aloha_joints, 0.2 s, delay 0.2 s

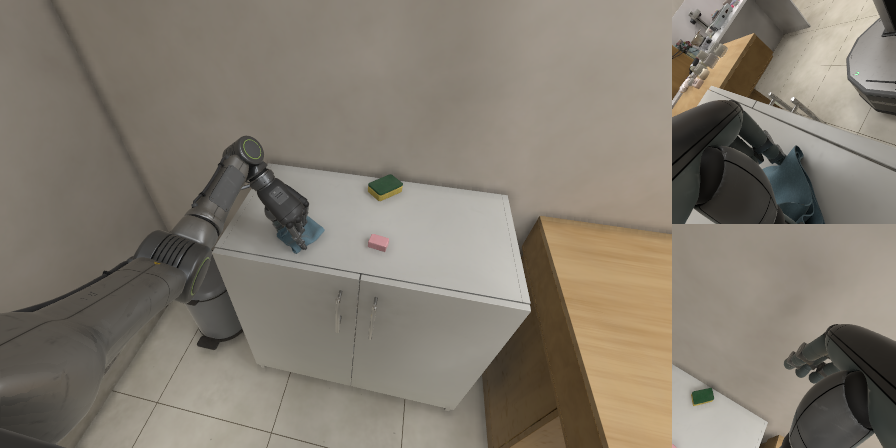R joints 126 14 28 15 -114 20, 710 -35 798, 0 0 -100, 100 0 0, 114, tips 18 -13 147, 25 124 148, 5 125 149, -15 125 145, -33 123 122. L joints 47 21 51 59 -106 -114, 712 270 20, 14 -10 -99, 48 88 -2, 53, tips 17 -5 151, 18 -98 153, 8 -54 75, -12 -51 66, -26 -50 60. Torso joints 750. Head 13 45. Camera 137 20 681, 69 15 -71, 22 -98 0
[0.815, 0.363, 0.882, 1.027, -1.848, -1.983, 0.46, 0.017, -0.005, 0.151, 0.018, -0.098, 0.153, 0.008, -0.054, 0.075, -0.012, -0.051, 0.066, -0.026, -0.050, 0.060, 2.195, 0.245, 0.491, 0.256, -1.990, 0.347, 1.00, 0.018, -0.013, 0.147, 0.025, 0.124, 0.148, 0.005, 0.125, 0.149, -0.015, 0.125, 0.145, -0.033, 0.123, 0.122, 0.750, 0.220, 0.779]

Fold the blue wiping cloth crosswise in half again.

[0.813, 0.357, 0.872, 1.021, -1.846, -1.997, 0.46, 0.018, -0.005, 0.151, 0.019, -0.104, 0.152, 0.008, -0.053, 0.075, -0.012, -0.051, 0.067, -0.025, -0.049, 0.061, 2.197, 0.245, 0.485, 0.256, -1.986, 0.346, 1.00, 0.018, -0.013, 0.147, 0.025, 0.124, 0.148, 0.005, 0.125, 0.149, -0.015, 0.125, 0.145, -0.033, 0.123, 0.122, 0.750, 0.220, 0.778]
